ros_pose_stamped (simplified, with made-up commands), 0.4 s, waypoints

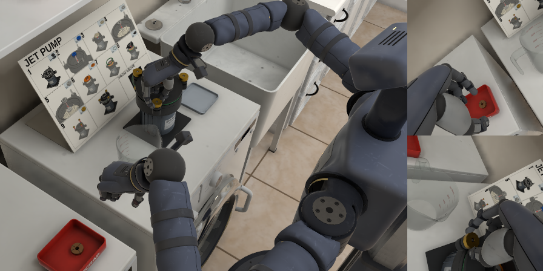R 585 7 178, 0 0 -100, 73 69 0, 6, tips 5 31 124, 26 59 125, 6 44 69, -10 41 62, -21 40 56. L 462 322 216, 0 0 -100, -100 0 0, 25, tips 14 -19 125, 15 -74 125, 7 -43 74, -10 -40 66, -22 -39 60. Base. Camera 118 760 1059, 26 -61 -75, -87 -49 11
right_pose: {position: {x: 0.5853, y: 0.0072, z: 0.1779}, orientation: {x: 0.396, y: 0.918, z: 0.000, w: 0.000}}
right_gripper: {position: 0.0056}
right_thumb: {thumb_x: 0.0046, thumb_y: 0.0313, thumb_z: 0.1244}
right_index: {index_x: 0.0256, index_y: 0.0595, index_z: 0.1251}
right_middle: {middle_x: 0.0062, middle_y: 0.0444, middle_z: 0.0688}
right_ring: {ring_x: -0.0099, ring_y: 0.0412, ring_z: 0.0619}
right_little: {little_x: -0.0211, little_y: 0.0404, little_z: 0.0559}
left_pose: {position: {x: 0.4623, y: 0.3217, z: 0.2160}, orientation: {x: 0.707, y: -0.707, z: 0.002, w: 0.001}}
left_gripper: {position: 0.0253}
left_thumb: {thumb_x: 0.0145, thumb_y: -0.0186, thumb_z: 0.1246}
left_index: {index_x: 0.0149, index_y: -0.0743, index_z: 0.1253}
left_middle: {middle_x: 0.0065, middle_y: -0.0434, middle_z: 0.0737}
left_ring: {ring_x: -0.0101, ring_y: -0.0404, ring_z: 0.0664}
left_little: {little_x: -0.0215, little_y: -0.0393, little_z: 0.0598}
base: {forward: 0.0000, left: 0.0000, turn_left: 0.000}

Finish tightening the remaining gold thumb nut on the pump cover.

right_pose: {position: {x: 0.5851, y: 0.0069, z: 0.1781}, orientation: {x: 0.398, y: 0.917, z: -0.001, w: 0.000}}
right_gripper: {position: 0.0000}
right_thumb: {thumb_x: 0.0211, thumb_y: 0.0484, thumb_z: 0.1186}
right_index: {index_x: 0.0187, index_y: 0.0448, index_z: 0.1191}
right_middle: {middle_x: 0.0063, middle_y: 0.0444, middle_z: 0.0681}
right_ring: {ring_x: -0.0100, ring_y: 0.0412, ring_z: 0.0616}
right_little: {little_x: -0.0211, little_y: 0.0405, little_z: 0.0555}
left_pose: {position: {x: 0.4621, y: 0.3214, z: 0.2163}, orientation: {x: 0.707, y: -0.707, z: 0.002, w: 0.001}}
left_gripper: {position: 0.0258}
left_thumb: {thumb_x: 0.0146, thumb_y: -0.0186, thumb_z: 0.1247}
left_middle: {middle_x: 0.0065, middle_y: -0.0435, middle_z: 0.0739}
left_ring: {ring_x: -0.0101, ring_y: -0.0406, ring_z: 0.0664}
left_little: {little_x: -0.0213, little_y: -0.0393, little_z: 0.0598}
base: {forward: -0.0001, left: 0.0000, turn_left: 0.000}
